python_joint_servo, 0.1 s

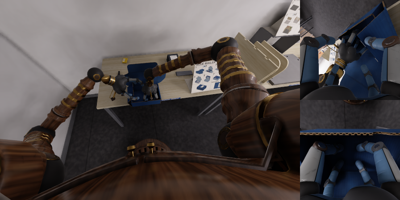R joints 29 86 -121 106 77 -61 37, 583 -79 21, 0 0 -100, 72 69 0, 60, tips 0 -40 179, 40 0 179, 0 40 179, -40 -3 179. L joints 63 50 -90 123 80 -72 -33, 547 31 196, 4 -71 -70, -4 70 -71, 120, tips 0 70 179, 69 0 179, 0 -69 179, -69 0 179. Torso joints 364. Base. Camera 98 -8 811, 49 -7 -87, -15 -99 0
right.servo_j([0.508, 1.507, -2.117, 1.843, 1.339, -1.067, 0.646])
right.gripper.move(0.060)
right.move_thumb(0.000, -0.040, 0.179)
right.move_index(0.040, 0.000, 0.179)
right.move_middle(0.000, 0.040, 0.179)
right.move_ring(-0.040, -0.003, 0.179)
left.servo_j([1.103, 0.878, -1.577, 2.146, 1.388, -1.249, -0.574])
left.gripper.move(0.120)
left.move_thumb(0.000, 0.070, 0.179)
left.move_index(0.069, 0.000, 0.179)
left.move_middle(0.000, -0.069, 0.179)
left.move_ring(-0.069, 0.000, 0.179)
torso.move(0.364)
base.move(0.000, 0.000, 0.000)

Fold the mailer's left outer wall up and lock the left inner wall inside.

right.servo_j([0.502, 1.489, -2.133, 1.825, 1.323, -1.056, 0.646])
right.gripper.move(0.065)
right.move_thumb(0.000, -0.039, 0.179)
right.move_index(0.040, 0.001, 0.180)
right.move_middle(0.002, 0.047, 0.182)
right.move_ring(-0.044, -0.005, 0.181)
left.servo_j([1.078, 0.876, -1.579, 2.153, 1.351, -1.240, -0.539])
left.gripper.move(0.119)
left.move_thumb(0.000, 0.069, 0.179)
left.move_index(0.070, 0.000, 0.179)
left.move_middle(0.000, -0.070, 0.179)
left.move_ring(-0.070, 0.000, 0.179)
torso.move(0.363)
